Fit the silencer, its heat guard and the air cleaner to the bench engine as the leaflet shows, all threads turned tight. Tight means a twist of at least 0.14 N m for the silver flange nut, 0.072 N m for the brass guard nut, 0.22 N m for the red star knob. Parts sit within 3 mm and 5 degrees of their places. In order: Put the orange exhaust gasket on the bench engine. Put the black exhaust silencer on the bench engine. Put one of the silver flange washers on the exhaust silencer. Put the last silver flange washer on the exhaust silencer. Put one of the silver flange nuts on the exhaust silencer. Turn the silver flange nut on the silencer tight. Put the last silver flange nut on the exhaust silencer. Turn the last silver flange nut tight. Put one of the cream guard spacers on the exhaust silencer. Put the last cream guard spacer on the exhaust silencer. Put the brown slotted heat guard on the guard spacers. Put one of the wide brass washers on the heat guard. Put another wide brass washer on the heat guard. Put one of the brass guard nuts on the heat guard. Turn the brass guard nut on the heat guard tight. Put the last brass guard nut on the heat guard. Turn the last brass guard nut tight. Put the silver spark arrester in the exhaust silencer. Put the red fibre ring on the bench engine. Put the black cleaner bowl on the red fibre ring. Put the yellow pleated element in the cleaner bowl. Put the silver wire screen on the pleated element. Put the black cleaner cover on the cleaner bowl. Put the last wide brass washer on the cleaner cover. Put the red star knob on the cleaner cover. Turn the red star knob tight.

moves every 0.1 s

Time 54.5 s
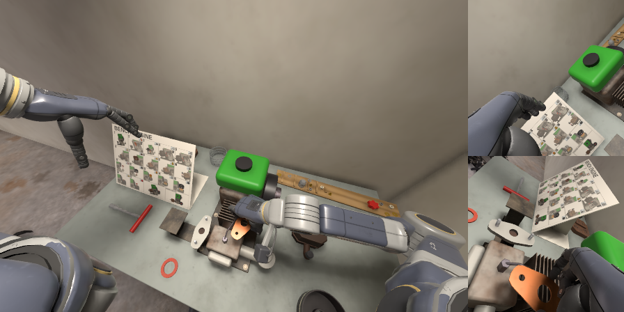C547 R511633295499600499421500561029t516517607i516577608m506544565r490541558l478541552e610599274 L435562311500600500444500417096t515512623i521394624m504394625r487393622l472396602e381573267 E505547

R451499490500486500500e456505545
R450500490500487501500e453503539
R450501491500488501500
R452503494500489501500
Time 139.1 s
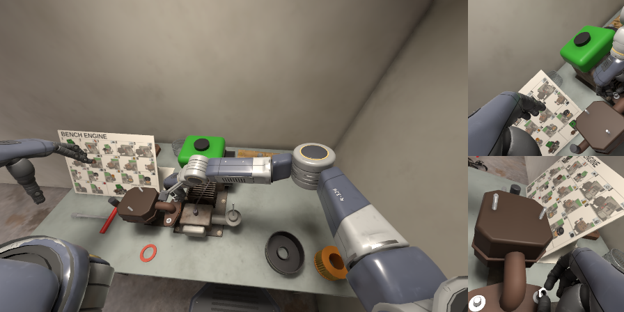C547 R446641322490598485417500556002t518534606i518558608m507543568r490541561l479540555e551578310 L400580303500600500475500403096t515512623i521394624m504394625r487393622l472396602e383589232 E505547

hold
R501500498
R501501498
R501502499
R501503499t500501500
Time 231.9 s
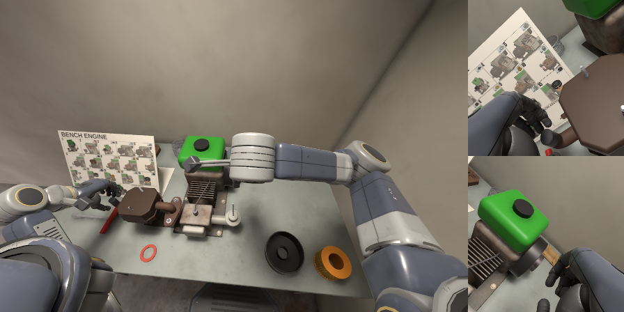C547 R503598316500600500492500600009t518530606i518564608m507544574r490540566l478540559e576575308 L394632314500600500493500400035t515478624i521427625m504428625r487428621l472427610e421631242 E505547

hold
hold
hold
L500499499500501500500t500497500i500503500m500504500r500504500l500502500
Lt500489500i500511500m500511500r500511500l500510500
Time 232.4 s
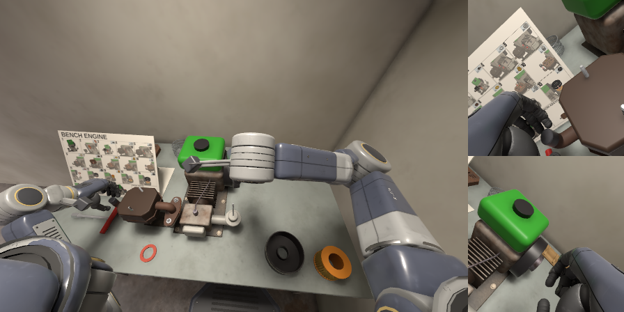C547 R503598316500600500492500600009t518530606i518564608m507544574r490540566l478540559e576575308 L393632314500600500492500400032t515477624i521429625m504430625r487429621l473426610e421631242 E505547

Li500511500m500511500r500511500
Lt500490501i500510500m500507500r500510500l500511499
Lt500498501i500499500m500505500r500505500
L501499498t501500500i500503499m500501500r500505500l500506500
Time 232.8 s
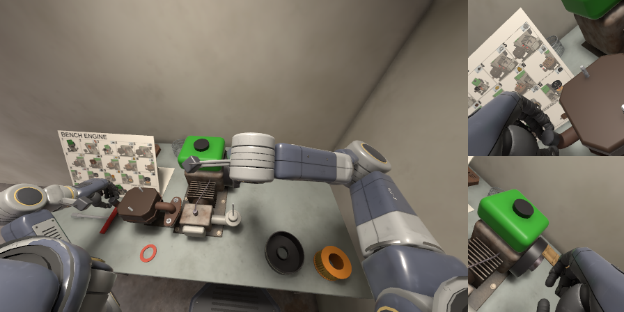C547 R503598316500600500492500600009t518530606i518564608m507544574r490540566l478540559e576575308 L393632314500600500492500400016t514469625i521436626m504439625r487440621l473438609e421631242 E505547

Lt502492497i500508498m500502499
Lt502485494i500512496m500503498
Lt501489496i499510497m500502499
Lt501488496i499512497m500504499r500502500l500503500
hold
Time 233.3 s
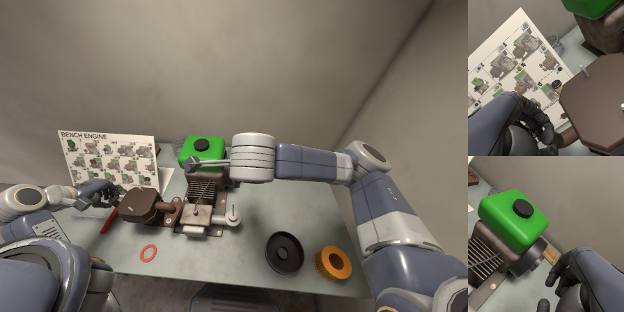C547 R503598316500600500492500600009t518530606i518564608m507544574r490540566l478540559e576575308 L393632314500600500492500400013t514467623i521436626m504442624r487444621l472442610e421631242 E505547

hold
Lm501502499
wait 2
L501499499
hold
L501499500
hold
L502499500
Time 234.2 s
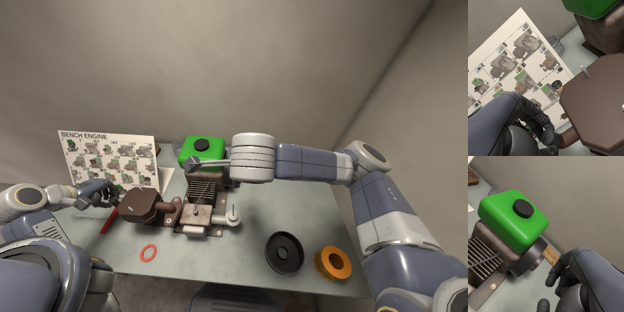C547 R503598316500600500492500600009t518530606i518564608m507544574r490540566l478540559e576575308 L393632314500600500492500400013t514468624i521437626m504442624r487445621l472444609e421631242 E505547

L502499501
hold
Lt503484495i499511496
Lt503482494i499512496
Lt503480493i499513495m500503499
L501499499t503485495i500510497m500502499
Lt501495499i500503499m500501500
Lt500501500i500499500m500499500r500499500l500499500
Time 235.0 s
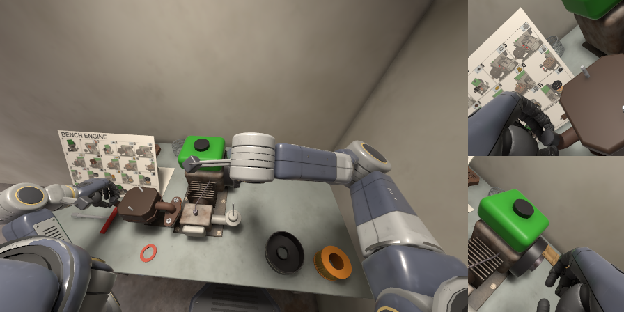C547 R503598316500600500492500600009t518530606i518564608m507544574r490540566l478540559e576575308 L393632314500600500492500400014t514468624i521437626m504442624r487445621l472444609e421631242 E505547

Lt500503500i500498500m500498500r500497500l500497500
Lt500503500i500497500m500496500r500496500l500496500
Lt500504500i500496500m500495500r500495500l500495500
Lt501509500i500492499m500488500r500486500l499485500
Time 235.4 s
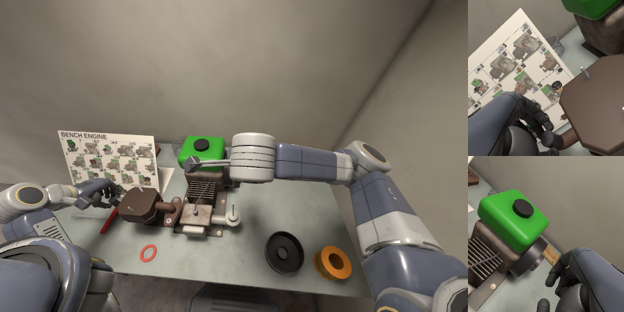C547 R503598316500600500492500600009t518530606i518564608m507544574r490540566l478540559e576575308 L393632314500600500492500400022t514472624i521433626m504437624r487440621l472439610e421631242 E505547

Lt501507501i500493500m500490501r500486500
Li500496500l500489500
Lt500501500
Lm500499500
hold
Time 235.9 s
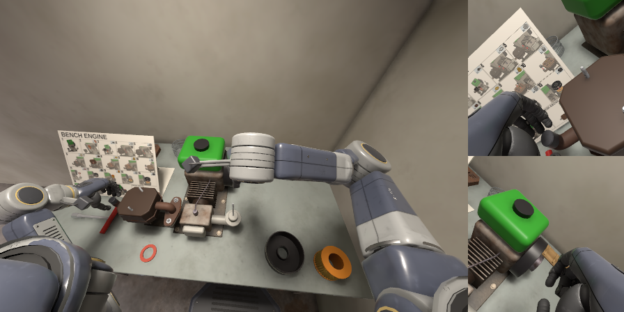C547 R503598316500600500492500600009t518530606i518564608m507544574r490540566l478540559e576575308 L393632314500600500492500400035t515478624i521428626m504429625r487427621l472426610e421631242 E505547

hold
hold
L501486499
L501472499
L501461498500502500500
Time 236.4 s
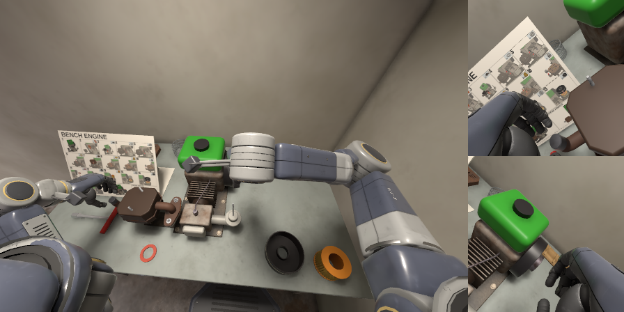C547 R503598316500600500492500600009t518530606i518564608m507544574r490540566l478540559e576575308 L394624314500600500491500400035t515478624i521428626m504428625r487427621l472426610e416629243 E505547

L502455496500504499500
L503452494500505500500
L505451492500505500500e461467505
L507451490500506500500e459460493
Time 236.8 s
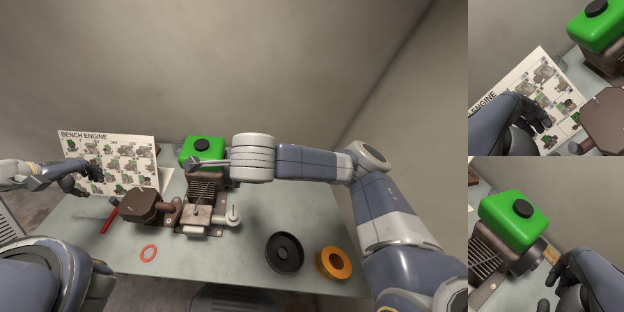C547 R503598316500600500492500600009t518530606i518564608m507544574r490540566l478540559e576575308 L395602312500600500484500401035t515478624i521428626m504428625r487427621l472426610e400617247 E505547

L507453487500506500500e461455485
L507456485500505499500e468456485
L508460484500504499500e475459485
L509470485500503499500e485471489
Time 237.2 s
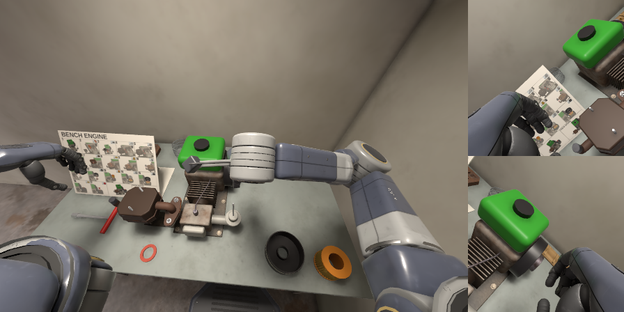C547 R503598316500600500492500600009t518530606i518564608m507544574r490540566l478540559e576575308 L398584306500600500477500403035t515478624i521428626m504428625r487427621l472426610e385598240 E505547

L507481487500502499500
L504491492
hold
hold
B501500500
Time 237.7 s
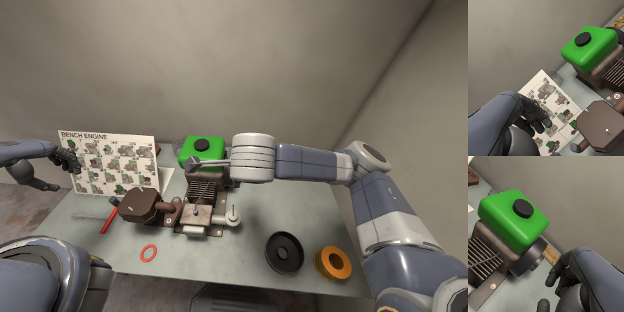C547 R503598316500600500492500600009t518530606i518564608m507544574r490540566l478540559e576575308 L399581303501600500475500403035t515478624i521428626m504428625r487427621l472426610e384594239 E505547

B508500500
B521500500
B534501499
B542501499
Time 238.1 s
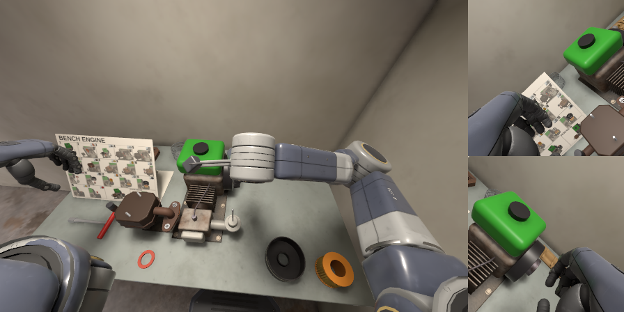C547 R503598317500600501492499600009t518530606i518564608m507544574r490540566l478540559e577575310 L399581304501600501475501403035t515478624i521428626m504428625r487427621l472426610e384594241 E505547

B543501499
B537501499
B525501499
B511500499
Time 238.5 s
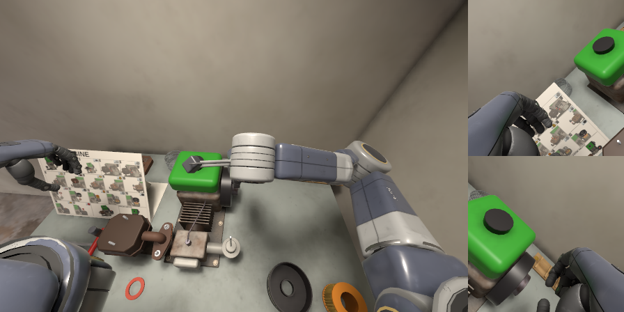C548 R503599315500600499492501600009t518530606i518564608m507544574r490540566l478540559e576574305 L399581302501600499475499403035t515478624i521428626m504428625r487427621l472426610e383594236 E505547

hold
hold
hold
hold
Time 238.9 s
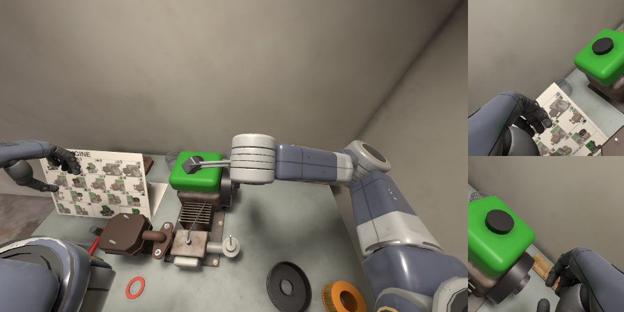C547 R503598316500600500492500600009t518530606i518564608m507544574r490540566l478540559e576575309 L399581303501600500475500403035t515478624i521428626m504428625r487427621l472426610e384594240 E505547

hold
hold
hold
hold
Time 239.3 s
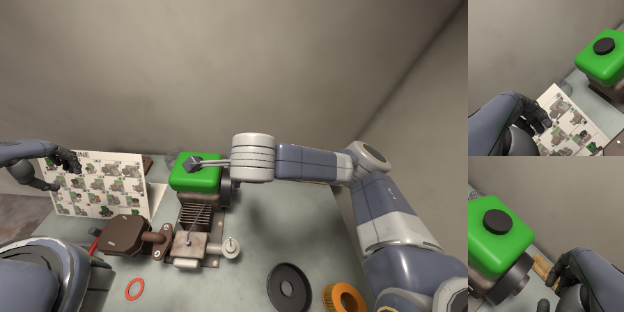C547 R503598316500600500492500600009t518530606i518564608m507544574r490540566l478540559e576575307 L399581303501600500475500403035t515478624i521428626m504428625r487427621l472426610e384594238 E505547

hold
R511500509t500499500i500502500e519491496
R523500520500501500500e535481490
R535503525500502500500e544491483
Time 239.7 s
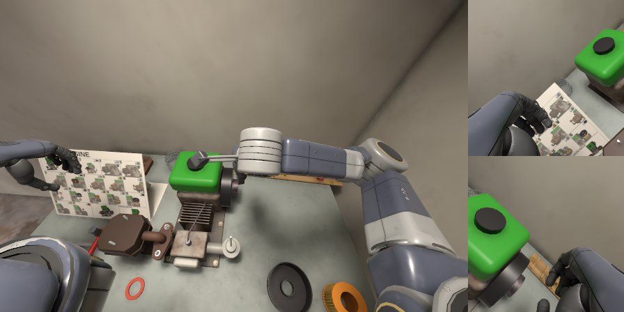C547 R508598321500600500493500600010t518530606i518565608m507544574r490540566l478540559e584571306 L399581303501600500475500403035t515478624i521428626m504428625r487427621l472426610e384594239 E505547

R543507525500502500500e544507477
R546510524500503500500e543514473
R546511524501503500500e540513470
R546513523501503500500e536513468
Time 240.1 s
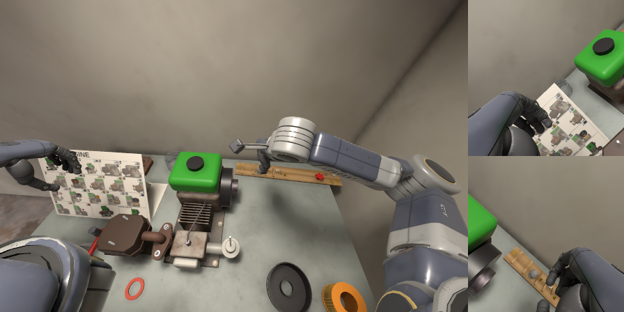C547 R527603332500600500497500600010t518529606i518565608m507544574r490540566l478540559e603575294 L399581303501600500475500403035t515478624i521428626m504428625r487427621l472426610e383594239 E505547

R547514522500503500500e530514468
R547514522500503500500e525513469
R547514521501503500500e521512470
R547515521501504500500e517511472
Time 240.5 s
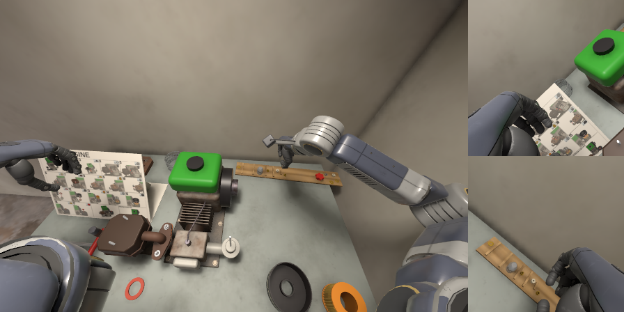C547 R548609342500600500501500600010t518529606i518565608m507544574r490540566l478540559e615580280 L399581303501600500475500403035t515478624i521428626m504428625r487427621l472426610e383594239 E505547

R546517521500504500500e513512475
R546517520500504500500e510510478
R546518519501504500500e508509480
R545519519501504500500e506508483
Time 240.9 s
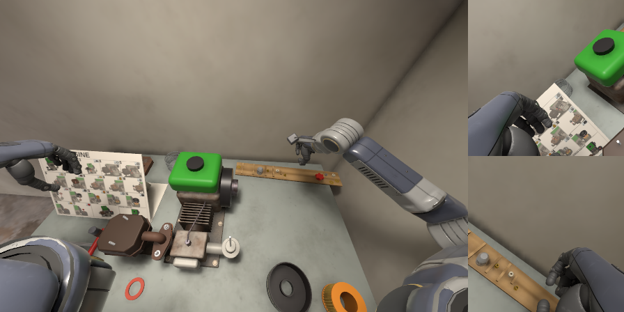C547 R568617352500600500507500600010t518529606i518565608m507544574r490540566l478540559e620585270 L399581303501600500475500403035t515478624i521428626m504428625r487427621l472426610e383594239 E505547

R545520519500503500500e504508487
R545521518500503500500e502508490
R545522518501504500500e501508492
R544523517501504499500e499507495
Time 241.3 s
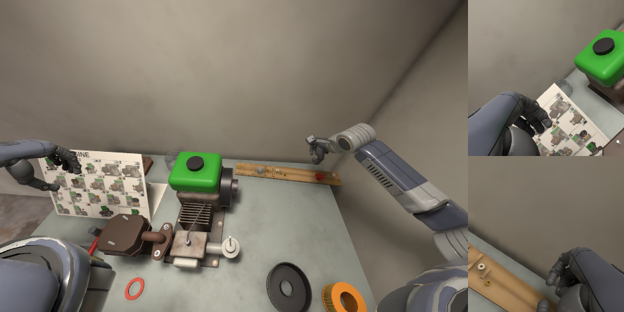C547 R588627361499600500512501599010t518529606i518566608m507544574r490540566l478540559e621588265 L399581303501600500475500403035t515478624i521428626m504428625r487427621l472426610e383594239 E505547

R543524516501503499500e498507498
R542527515501503500500e497507501
R542529514500504500500
R539531513500503500500
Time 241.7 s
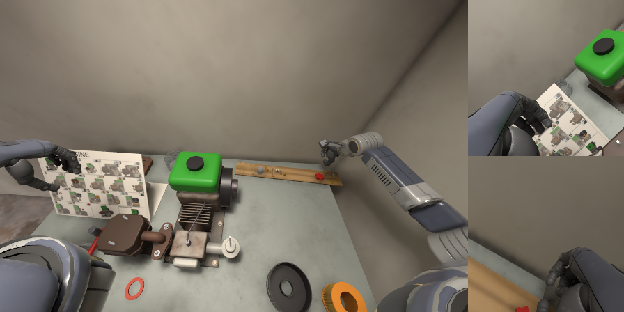C547 R608639368500600499518501598010t518529606i518566608m507544574r490540566l478540559e619591265 L399581303501600500475500403035t515478624i521428626m504428625r487427621l472426610e383594239 E505547

R536535511501503500500
R532539507
R525540503501502499500
R515535500501502499500e492509505
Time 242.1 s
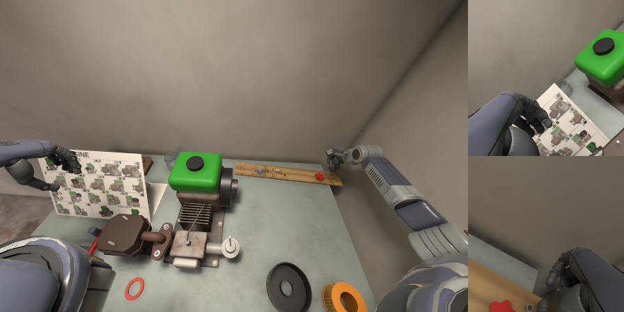C547 R622656371500600500521500598010t518529606i518566608m507544574r490540566l478540559e615597268 L399581303501600500475500403035t515478624i521428626m504428625r487427621l472426610e383594239 E505547

R507528497
R502515497500501500500
hold
hold
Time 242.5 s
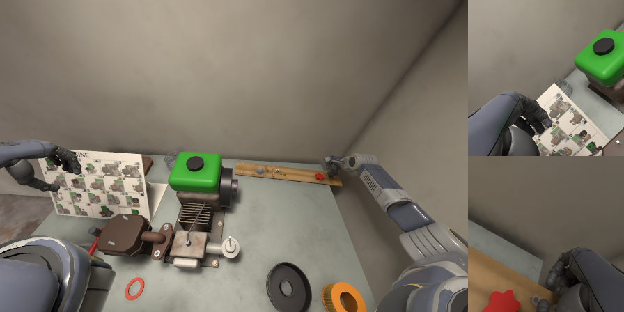C547 R624664371500600500522500597010t518529606i518566608m507544574r490540566l478540559e613599268 L399581303501600500475500403035t515478624i521428626m504428625r487427621l472426610e383594239 E505547

hold
R500499499
hold
hold
R499499499
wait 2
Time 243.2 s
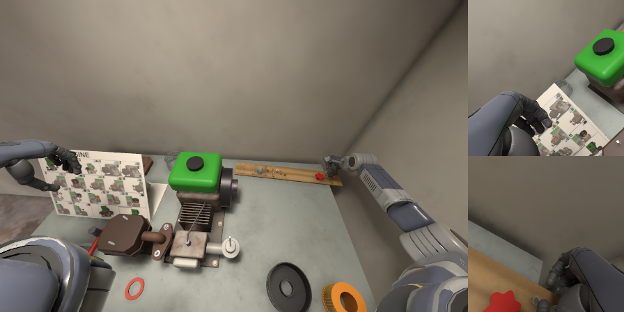C547 R624664371500600500522500597010t518529606i518566608m507544574r490540566l478540559e613599268 L399581303501600500475500403035t515478624i521428626m504428625r487427621l472426610e383594239 E505547

hold
R500505497501506500500
R501510495501511500500
R500512495500508500500
